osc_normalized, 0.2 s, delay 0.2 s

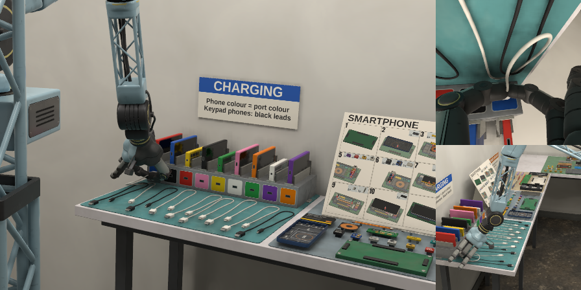R 824 -149 23, 63 -2 -78, 23 96 15, 0, tips 0 -12 156, 30 106 172, 0 6 159, -30 110 169. Camera -938 -542 495, 97 10 -20, 12 -99 5

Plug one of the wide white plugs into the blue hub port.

[0.010, -0.004, 0.002, 0.000, 0.000, 0.000, 1.00, 0.000, 0.000, 0.000, 0.000, -0.006, 0.003, 0.000, 0.000, 0.000, 0.000, -0.029, 0.020]
